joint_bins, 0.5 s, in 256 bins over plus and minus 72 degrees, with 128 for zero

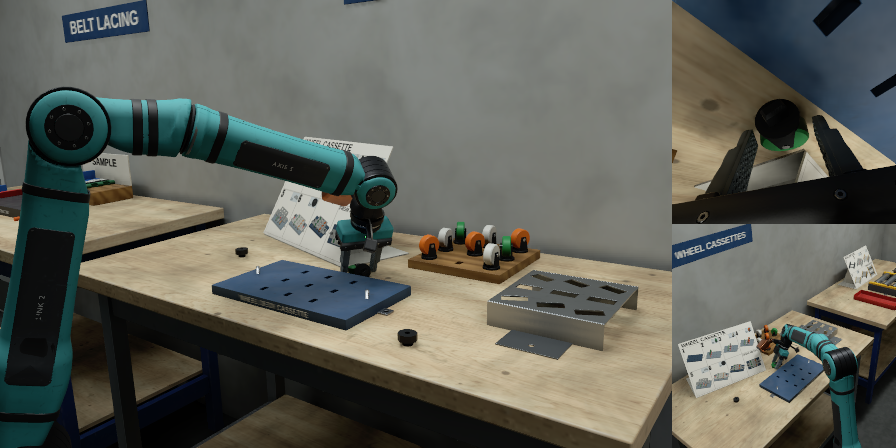R joints 7 9 101 28 70 -95, 750 10 20, 9 43 -90, -98 21 0, 56. Camera 89 -1094 420, 47 85 -23, 87 -49 -4

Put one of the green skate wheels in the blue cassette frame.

128 128 128 128 128 128 78
